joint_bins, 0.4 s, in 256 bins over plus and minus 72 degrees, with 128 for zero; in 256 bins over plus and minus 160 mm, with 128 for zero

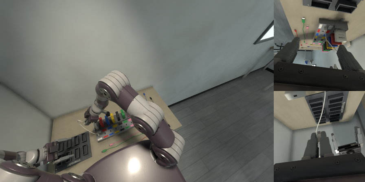R joints -32 43 7 104 -91 -30 41, 416 166 253, 6 63 -78, -100 3 -4, 11. L joints 49 32 41 94 -136 -52 3, 322 302 193, 16 -66 -73, 99 8 13, 94. Torso joints 844. Base. Camera 15 -28 911, 61 -26 -75, -39 -92 0

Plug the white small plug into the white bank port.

136 152 124 104 116 114 134 0 128 128 128 128 128 128 128 255 128 128 128 128
